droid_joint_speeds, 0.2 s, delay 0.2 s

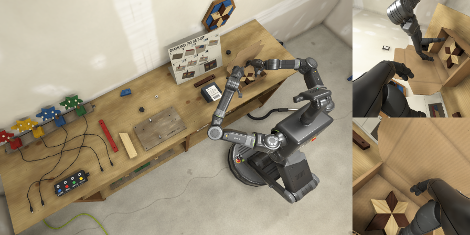R joints 95 34 -70 106 54 -92 62, 567 -107 102, 4 -2 -100, 100 4 4, 95, tips 15 -9 124, 23 101 126, 6 102 126, -10 40 62, -22 39 56. L joints 95 46 -51 104 91 -65 -41, 560 113 246, 62 -15 -77, -1 98 -21, 76, tips 15 0 124, 24 -89 125, 6 -93 125, -10 -40 66, -22 -39 60. Torso joints 172. Base. Camera 90 831 1409, 33 -18 -93, -53 -85 -3

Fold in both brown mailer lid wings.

[0.00, 0.50, 0.25, 0.05, 0.35, 0.69, -1.43, 0.32, -0.004, 0.019, -0.003, 0.000, -0.043, 0.000, -0.001, -0.033, 0.000, 0.000, 0.000, 0.000, 0.000, 0.000, 0.000, -0.03, -0.14, 0.06, -0.27, 0.23, -0.10, -0.67, 0.43, 0.000, 0.000, 0.000, 0.000, 0.012, 0.001, 0.000, 0.004, 0.000, 0.000, 0.000, 0.000, 0.000, 0.000, 0.000, 0.000, 0.000, 0.000, 0.00]
